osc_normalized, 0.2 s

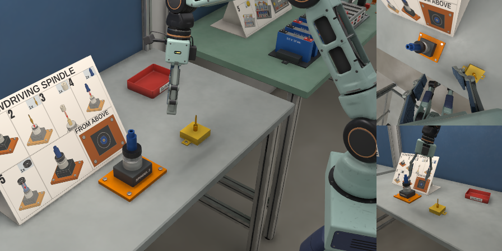R 541 -160 196, 1 29 -96, 24 -93 -28, 80. Camera 259 983 977, 16 -79 -59, -97 -22 3

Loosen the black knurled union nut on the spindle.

[0.170, 0.229, 0.022, -0.157, 0.030, 0.038, -0.16]
